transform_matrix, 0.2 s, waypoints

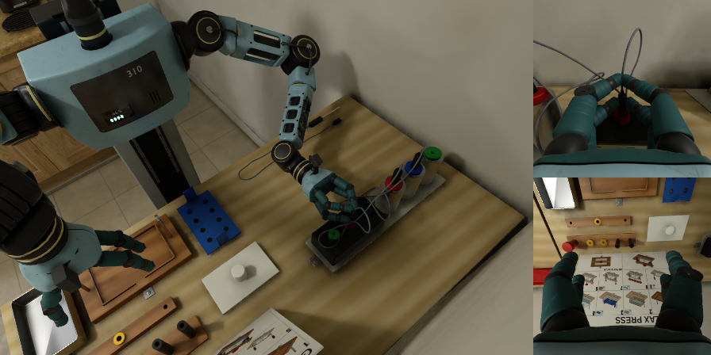R 538 -185 316, 0 0 -100, 0 100 0, 112, tips 19 -66 131, 19 66 131, -19 66 131, -19 -66 131. L 596 276 118, 100 6 4, 6 -100 0, 0, tips 18 3 130, 19 -5 132, -19 -10 129, -19 11 130. Base. Camera 834 -44 776, -53 27 -81, 56 82 -9
right matrix: -1.000 0.000 -0.001 0.538 0.000 1.000 0.001 -0.185 0.001 0.001 -1.000 0.316; gripper: 0.112; thumb: 0.019 -0.066 0.131; index: 0.019 0.066 0.131; middle: -0.019 0.066 0.131; ring: -0.019 -0.066 0.131
left matrix: -0.043 0.057 0.997 0.596 -0.004 -0.998 0.057 0.276 0.999 -0.001 0.044 0.118; gripper: 0.000; thumb: 0.018 0.003 0.130; index: 0.019 -0.005 0.132; middle: -0.019 -0.010 0.129; ring: -0.019 0.011 0.130
base: 0.000 0.000 0.000

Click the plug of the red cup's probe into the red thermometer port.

right matrix: -1.000 0.000 -0.001 0.539 0.000 1.000 0.001 -0.184 0.001 0.001 -1.000 0.316
left matrix: -0.027 0.057 0.998 0.596 0.001 -0.998 0.057 0.275 1.000 0.002 0.027 0.102; thumb: 0.019 -0.036 0.093; index: 0.019 0.046 0.064; middle: -0.019 0.038 0.074; ring: -0.019 -0.038 0.074
